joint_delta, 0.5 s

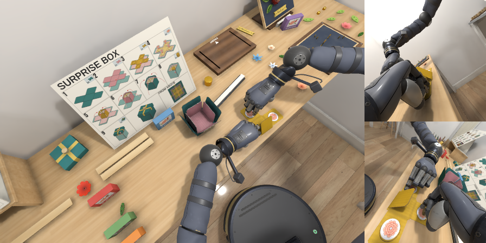R joints 74 29 -85 78 115 -60 -58, 527 -25 35, -9 10 -99, -10 99 11, 0, tips 21 44 80, 18 48 125, 6 44 74, -10 40 66, -22 38 60. L joints 32 40 -53 97 119 -42 -76, 458 16 8, 7 -62 -78, -8 78 -62, 0, tips 21 -44 81, 17 -51 125, 6 -43 75, -10 -40 66, -23 -39 60. Torso joints 637. Base. Camera 361 328 653, 39 -14 -91, -45 -89 -6

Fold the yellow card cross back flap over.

R586361432347401413553500t500500499i500500500m500500500r500500500l500500500 L499496496493497499498500t500500500i500499500m500500500r500500500l500501500
